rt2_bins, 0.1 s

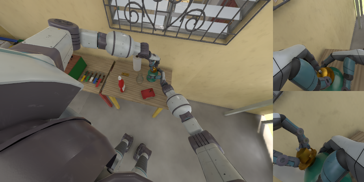R 725 200 83, 8 96 -27, 100 -8 0, 98, tips 22 -10 153, 29 110 154, 6 108 154. L 722 212 164, 1 1 -100, -90 43 0, 26, tips 45 -35 152, 27 -89 156, 8 -76 152. Base. Camera 131 33 834, 39 24 -89, 52 -85 0

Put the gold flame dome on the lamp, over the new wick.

0 128 128 128 128 128 128 77 128 128 128 128 128 128 128 128 128 128 128 128 128 127 123 231 128 128 128 128 128 128 128 128 128 128 128 128
